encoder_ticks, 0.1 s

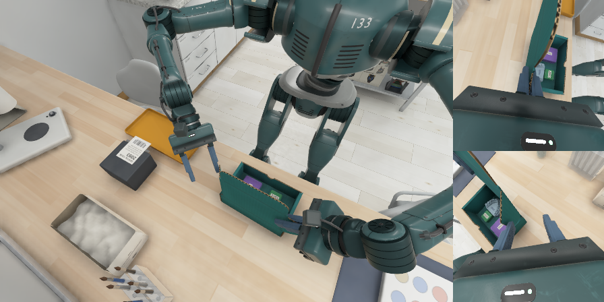R joints 86 56 -92 106 88 -41 -1, 536 -144 132, 43 55 -72, 78 -63 -2, 58. L joints 79 36 -80 73 120 -67 -62, 555 84 131, -3 -70 -71, -100 2 2, 2. Torso joints 397. Base. Camera 730 66 646, -45 -31 -83, -50 86 -5
3024,2683,1002,3251,3051,1576,2035,58,2952,2453,1135,2880,3413,1281,1345,2,397,0,0,2048

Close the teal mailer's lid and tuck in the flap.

3010,2647,1022,3213,3136,1559,1913,58,2952,2453,1134,2883,3411,1286,1350,0,397,0,0,2048
